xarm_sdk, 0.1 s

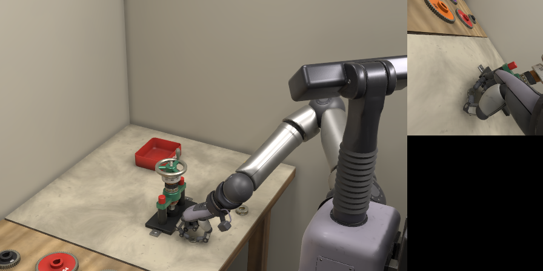R 443 -126 850, 6 1 -100, 99 13 6, 9, tips 14 24 90, 16 53 91, 5 38 53, -9 36 47. Base. Camera -145 1009 1848, 39 -79 -48, -89 -45 1
arm.set_servo_cartesian([443.1, -126.3, 850.2, 176.6, 0.0, 97.4])
arm.set_gripper_position(98)
arm.move_thumb(14.4, 23.7, 90.5)
arm.move_index(15.6, 53.5, 91.4)
arm.move_middle(5.4, 37.7, 53.0)
arm.move_ring(-8.5, 36.3, 46.8)
base.move(0.0, 0.0, 0.0)

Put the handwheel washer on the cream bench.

arm.set_servo_cartesian([443.6, -126.4, 849.1, 176.6, 0.0, 97.4])
arm.set_gripper_position(128)
arm.move_thumb(14.4, 21.2, 90.5)
arm.move_index(15.7, 56.0, 91.5)
arm.move_middle(5.4, 37.0, 53.6)
arm.move_ring(-8.5, 35.6, 47.2)
base.move(0.0, 0.1, 0.0)
